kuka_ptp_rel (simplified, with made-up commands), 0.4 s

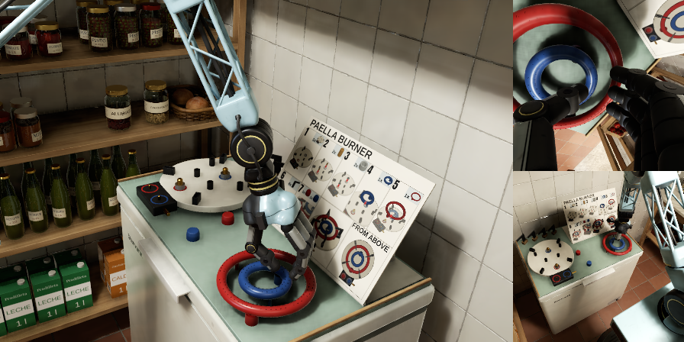R joints 0 45 -20 115 23 8 16, 682 -227 953, 20 -24 -95, 60 -74 31, 27, tips 0 -27 174, 30 24 177, 0 24 177, -30 24 177. Torso joints 651. Base. Camera 120 -906 1623, 51 73 -46, 83 -55 5

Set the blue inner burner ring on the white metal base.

PTP_REL {A1 0.16, A2 0.04, A3 -0.12, A4 -0.30, A5 -0.11, A6 0.54, A7 -0.06}
GRIP(32.3)
SET_thumb({thumb_x 0.0, thumb_y -11.5, thumb_z 3.9})
SET_index({index_x 0.0, index_y 7.9, index_z 2.0})
SET_middle({middle_x 0.0, middle_y 7.0, middle_z 2.0})
SET_ring({ring_x 0.0, ring_y 8.0, ring_z 2.0})
